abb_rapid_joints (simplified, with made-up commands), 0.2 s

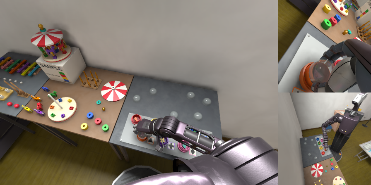R joints -12 42 -29 125 30 -53 -4, 308 -113 41, 2 1 -100, 70 71 2, 39, tips 11 13 104, 20 65 105, 5 66 105, -9 36 47, -18 35 43. Torso joints 718. Base. Head -20 54. Camera 114 -27 679, 55 -20 -81, -34 -94 0
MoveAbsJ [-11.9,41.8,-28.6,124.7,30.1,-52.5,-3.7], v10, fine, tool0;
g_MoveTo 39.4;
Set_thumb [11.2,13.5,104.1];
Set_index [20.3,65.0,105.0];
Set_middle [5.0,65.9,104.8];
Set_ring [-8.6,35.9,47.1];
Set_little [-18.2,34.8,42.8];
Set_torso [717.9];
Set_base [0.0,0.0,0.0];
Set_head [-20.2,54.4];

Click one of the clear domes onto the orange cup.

MoveAbsJ [-13.3,40.3,-27.3,126.0,27.2,-54.7,-0.5], v30, fine, tool0;
g_MoveTo 24.1;
Set_thumb [16.2,49.6,92.2];
Set_index [18.0,47.0,101.0];
Set_middle [4.9,47.9,99.9];
Set_ring [-8.9,35.3,46.9];
Set_little [-17.9,34.8,42.8];
Set_torso [716.7];
Set_base [-0.1,0.1,0.0];
Set_head [-20.0,54.3];
